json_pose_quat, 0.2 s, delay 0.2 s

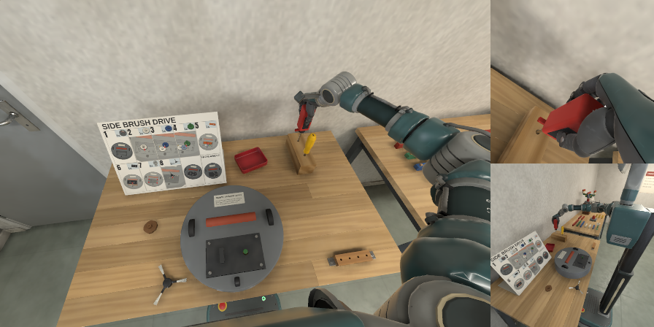R 679 -333 993, 3 -3 -100, 100 0 3, 37, tips 16 21 124, 21 73 125, 4 73 125, -13 70 122, -28 68 110. Base. Camera 128 -16 1492, 58 -8 -81, -14 -99 0
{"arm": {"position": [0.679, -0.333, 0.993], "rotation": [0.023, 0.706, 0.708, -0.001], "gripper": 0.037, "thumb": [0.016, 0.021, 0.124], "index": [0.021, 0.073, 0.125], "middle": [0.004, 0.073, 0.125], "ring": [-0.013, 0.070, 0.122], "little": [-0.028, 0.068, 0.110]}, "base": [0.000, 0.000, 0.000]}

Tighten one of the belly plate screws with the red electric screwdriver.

{"arm": {"position": [0.677, -0.331, 1.060], "rotation": [0.022, 0.706, 0.708, -0.001], "gripper": 0.021, "thumb": [0.017, 0.049, 0.116], "index": [0.020, 0.055, 0.122], "middle": [0.004, 0.066, 0.123], "ring": [-0.012, 0.066, 0.121]}}
